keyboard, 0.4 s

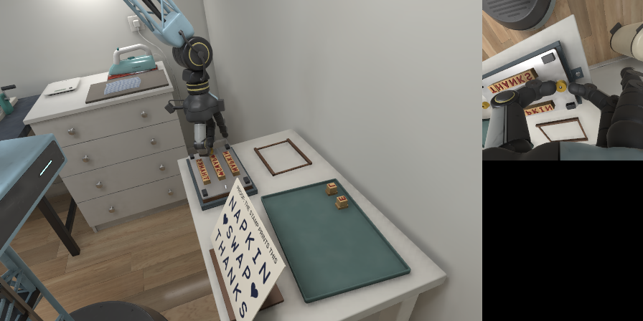R -152 463 746, -2 99 -10, 12 10 99, 19, tips 0 -23 158, 30 110 168, 0 20 160, -30 109 169. Base. Camera 502, -7 57 82, 99 12 0

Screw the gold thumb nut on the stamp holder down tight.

> s1 i1 q49 x1 index 0 3 -2 ring 0 5 -4
